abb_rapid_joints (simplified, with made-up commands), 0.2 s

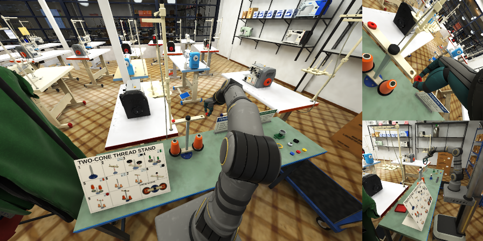R joints 59 5 25 92 23 53 -44, 467 -200 379, 0 0 -100, 100 1 0, 7, tips 15 25 104, 13 51 105, 6 37 53. Torso joints 573. Base. Camera 19 128 775, 72 -27 -64, -36 -93 0
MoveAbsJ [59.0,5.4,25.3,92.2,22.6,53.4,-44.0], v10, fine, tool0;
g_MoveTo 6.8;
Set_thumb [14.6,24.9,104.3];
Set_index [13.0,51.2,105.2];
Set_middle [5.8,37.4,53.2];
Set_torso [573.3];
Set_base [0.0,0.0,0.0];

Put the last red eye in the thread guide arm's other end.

MoveAbsJ [55.3,8.8,26.7,90.2,18.6,50.1,-38.7], v150, fine, tool0;
g_MoveTo 0.0;
Set_thumb [15.1,35.9,101.2];
Set_index [15.1,40.2,101.1];
Set_middle [5.8,37.5,53.3];
Set_base [-0.1,0.0,0.0];
